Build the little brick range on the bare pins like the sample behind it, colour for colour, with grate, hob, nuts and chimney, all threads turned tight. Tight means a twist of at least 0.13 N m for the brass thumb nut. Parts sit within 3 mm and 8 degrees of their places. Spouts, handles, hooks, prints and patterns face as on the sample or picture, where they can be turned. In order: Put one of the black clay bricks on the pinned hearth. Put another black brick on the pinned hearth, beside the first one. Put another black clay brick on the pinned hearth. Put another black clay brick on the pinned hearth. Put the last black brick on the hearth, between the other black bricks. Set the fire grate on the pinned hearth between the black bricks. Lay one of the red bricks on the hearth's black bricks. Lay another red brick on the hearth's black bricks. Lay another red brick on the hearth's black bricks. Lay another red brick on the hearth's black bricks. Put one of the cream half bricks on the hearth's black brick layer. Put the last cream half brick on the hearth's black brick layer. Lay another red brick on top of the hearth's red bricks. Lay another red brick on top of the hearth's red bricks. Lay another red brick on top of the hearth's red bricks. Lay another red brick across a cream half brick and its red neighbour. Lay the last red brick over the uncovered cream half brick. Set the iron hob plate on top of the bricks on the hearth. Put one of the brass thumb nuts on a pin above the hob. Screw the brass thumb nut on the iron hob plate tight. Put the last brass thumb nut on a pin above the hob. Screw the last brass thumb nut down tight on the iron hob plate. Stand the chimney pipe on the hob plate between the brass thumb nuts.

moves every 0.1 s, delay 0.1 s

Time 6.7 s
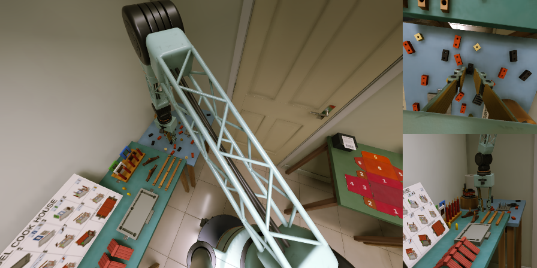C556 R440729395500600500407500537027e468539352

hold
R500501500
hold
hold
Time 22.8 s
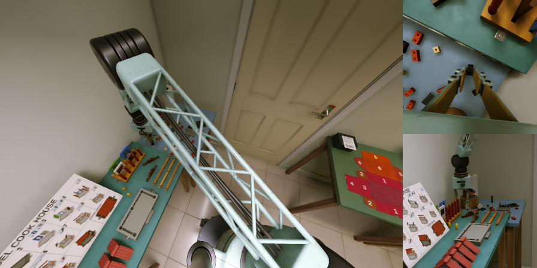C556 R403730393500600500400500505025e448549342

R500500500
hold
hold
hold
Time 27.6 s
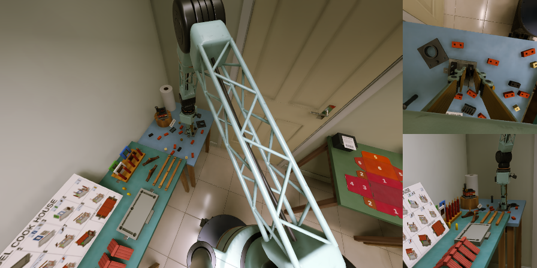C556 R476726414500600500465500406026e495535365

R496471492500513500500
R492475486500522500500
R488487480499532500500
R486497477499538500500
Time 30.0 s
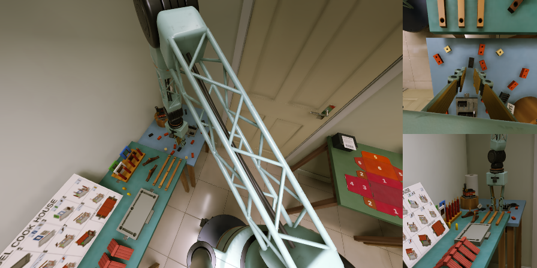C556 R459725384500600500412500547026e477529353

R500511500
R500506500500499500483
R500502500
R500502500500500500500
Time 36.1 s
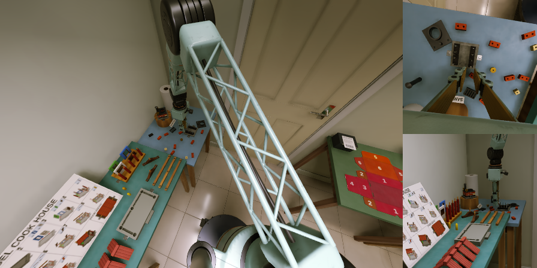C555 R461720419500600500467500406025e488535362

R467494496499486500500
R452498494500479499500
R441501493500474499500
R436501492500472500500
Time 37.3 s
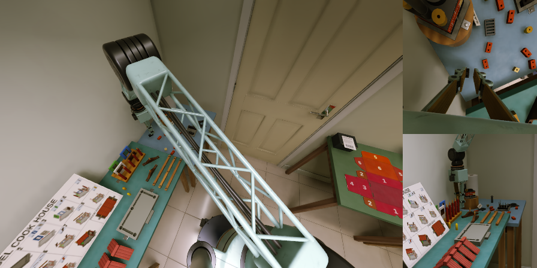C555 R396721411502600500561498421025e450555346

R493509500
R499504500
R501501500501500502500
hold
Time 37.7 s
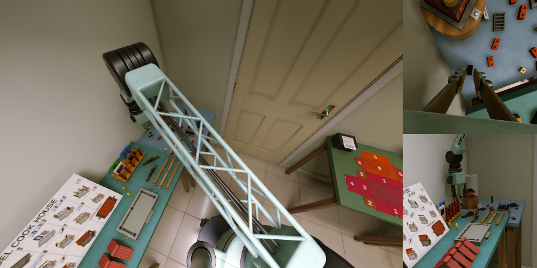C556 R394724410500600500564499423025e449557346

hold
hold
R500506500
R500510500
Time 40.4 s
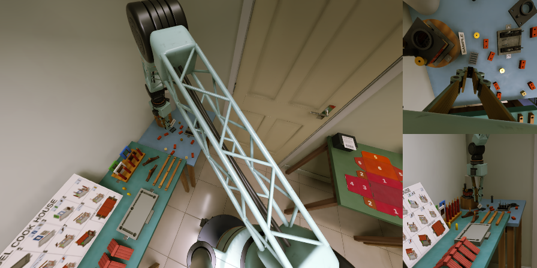C555 R436713418499600500583501445017e475535355

R560500510500488499500
R558499510500489498500
R555501509499489498500
R545504508500491498500
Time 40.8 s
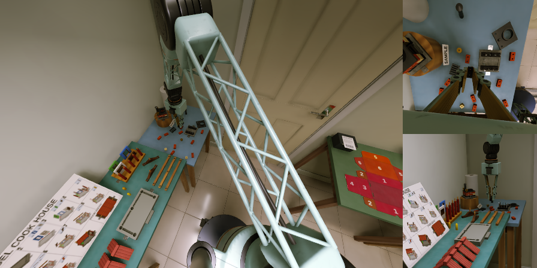C556 R460713422499600500591501459017e489531361

R533507505500494499500
R518510503500497498500
R507512501
R500510500
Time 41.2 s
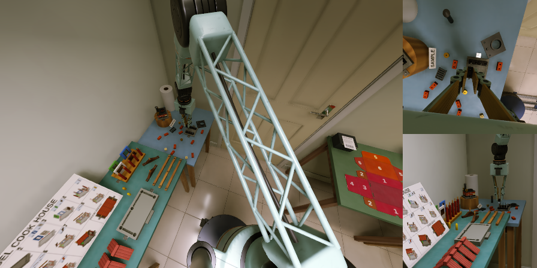C556 R470716424500600499594500465017e495533364

R499506500
hold
hold
R500500500
hold
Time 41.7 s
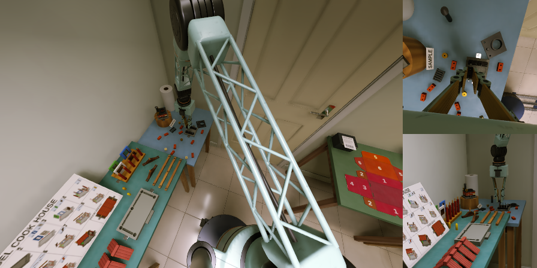C555 R469718424500600500594500465017e494534364

R500501500
R500504500
R500510500
R500518501
R500523501
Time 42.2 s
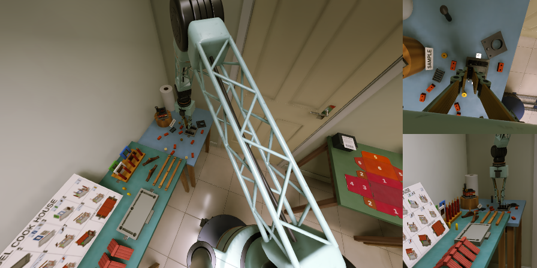C555 R469720424501600500594499465017e493538365

R500521500501499501500
R501515500
R500505500
hold
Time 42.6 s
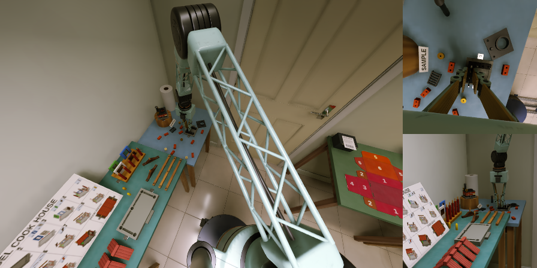C555 R469728424500600501594501466017e493542367

R500502501
hold
R500502500501500500510
R500502500501500500509
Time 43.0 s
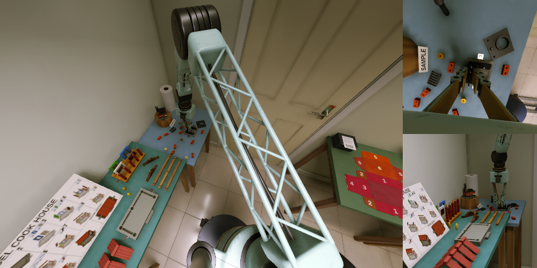C555 R469728424500600499594500466017e493542367

hold
hold
R500500500
R500498500
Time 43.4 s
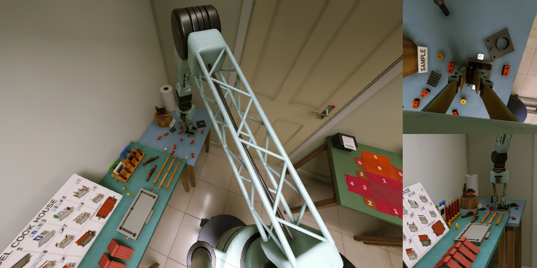C556 R469728424500600500594500466026e493543367

R500496500
R500488500500501500500
R499479500500503500520
R496467499500510500500
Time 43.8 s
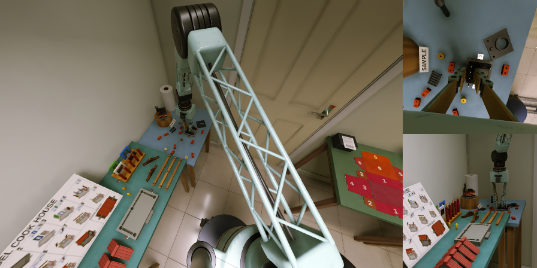C556 R469725424500600500594501465026e493539366

R493461499499519499500
R489469498499529499500
R487484498499537500500
R486497498499540500500
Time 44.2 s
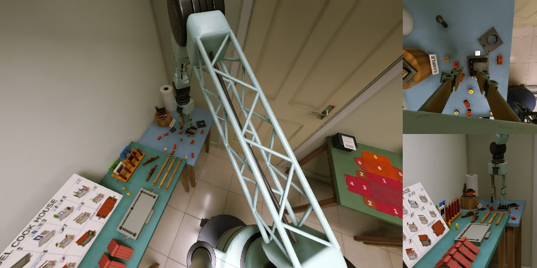C555 R466712423500600501578500437046e492530361

R486499498499541500500
R484500498500541500500
R484500498500540500500
R485500498500540500500
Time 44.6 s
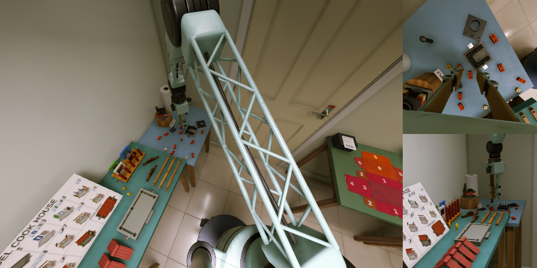C556 R460711422500600500530500404046e488531360

R486501498500541500500
R485500497500541500500
R485500497500540500500
R485500498500541501500
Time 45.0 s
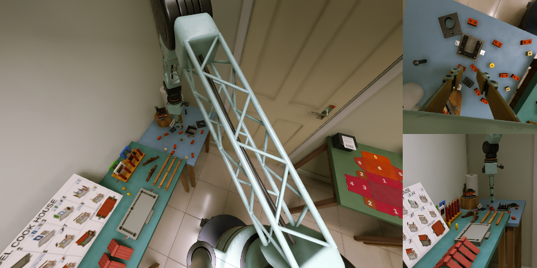C556 R454711421501600500472500404046e484532358

R485501498500541501500
R485501498500541500500
R485500497500540500500
R485500497500540500500
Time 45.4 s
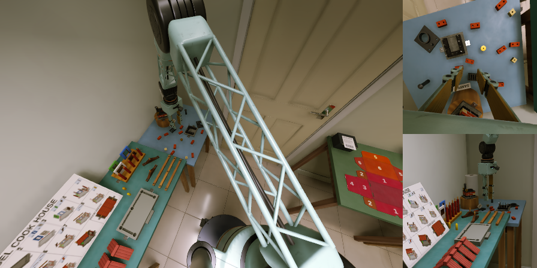C556 R447712420500600500423500437046e480533357

R485500498500541500500
R485500498500541500500
R485500498501540500500
R485501498501541501500
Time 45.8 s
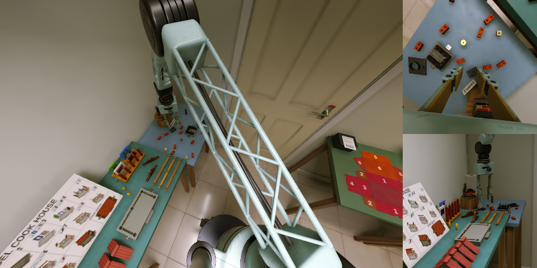C556 R441712419501600499400501490046e476534356

R485506498500540501500
R486516498500539501500
R487526498500535500500
R491527498500526500500
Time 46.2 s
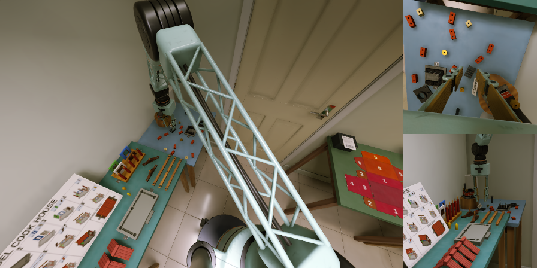C555 R435716418500600500411500545046e472540356

R494520500501517501500
R497511499501508501500
R498506499
hold
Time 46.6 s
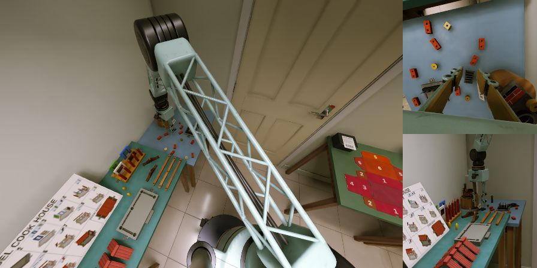C556 R433723418500600500423500564046e470545357

hold
hold
hold
R501504500
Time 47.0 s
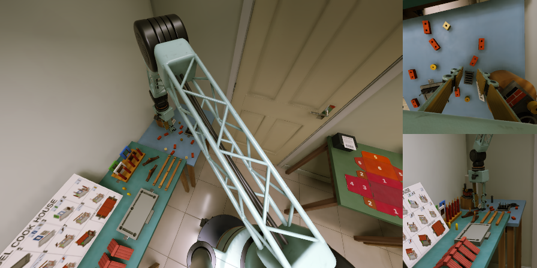C556 R433724418500600500423500563046e470545357

R501509500
R500514500
R500514500
R500511500
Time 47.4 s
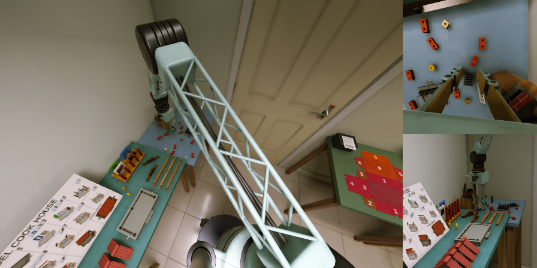C555 R433728418500600500423500563046e470549358

R500506501500500500478
hold
R500501500
R500501500
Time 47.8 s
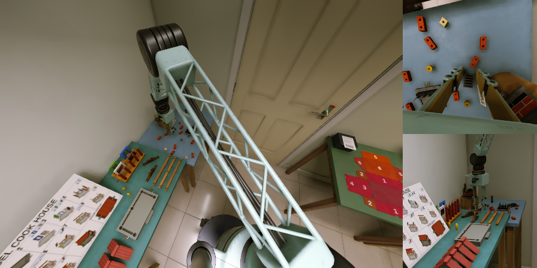C556 R433730418500600500423501563033e470550358

hold
hold
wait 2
R500499500
R500492500
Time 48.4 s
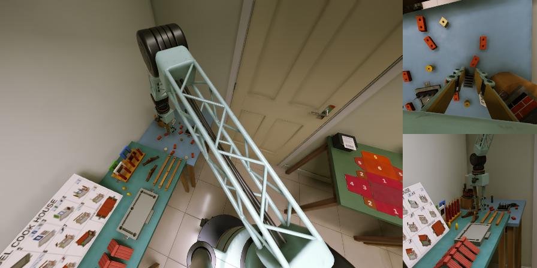C556 R433730418500600500423500563032e470550358

R500482500
R504466500500496500500
R509456500499491500500
R519458499498482500500
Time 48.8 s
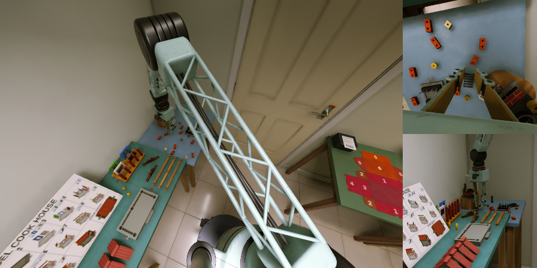C556 R435718418500600501419499558032e472540356

R528469499497473500500
R535485499497467500500
R538494500496464500500
R539500500496463500500
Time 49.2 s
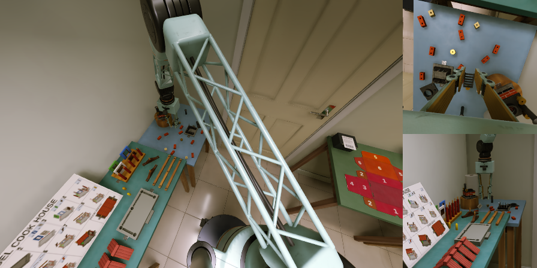C555 R448709418499600498402499518032e482531357

R540501499496462499500
R540500499497461499500
R539500499498461498500
R539499499498461498500
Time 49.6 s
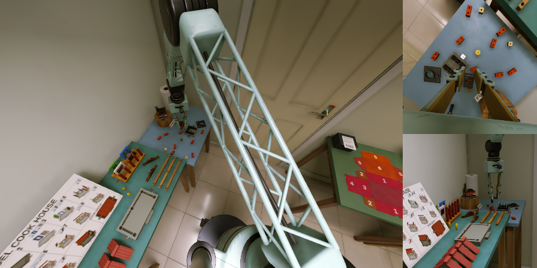C556 R464710417501600493407499463032e491529360

R538500499498461497500
R539503499498461497500
R538508498498463496500
R533517498499467497500
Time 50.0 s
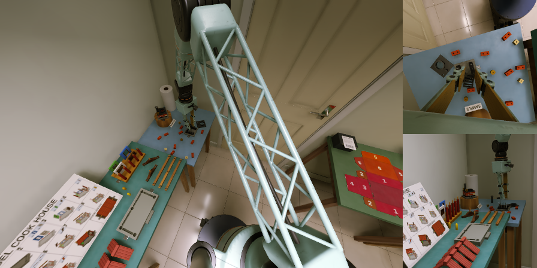C556 R480711417507600493440499420032e497528362

R527526499500473497500
R517527499500483498500
R507519500500491498500
R502510500
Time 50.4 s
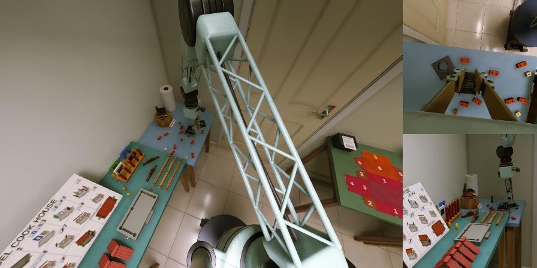C555 R488720417511599495465499406032e499534366

R500506500
R500502500
hold
hold
